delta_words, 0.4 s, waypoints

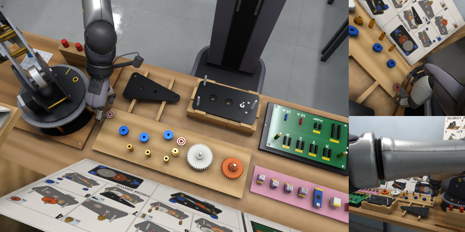R -191 615 300, 1 100 0, -32 0 -95, 18, tips 14 18 91, 14 61 92, 5 36 63, -8 34 55. Base. Camera 661, -2 91 42, 100 2 0

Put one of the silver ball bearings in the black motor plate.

R left 3 down 39 tipaway 0 open 1t500500500i500500500m500500500r500500500 B500500500
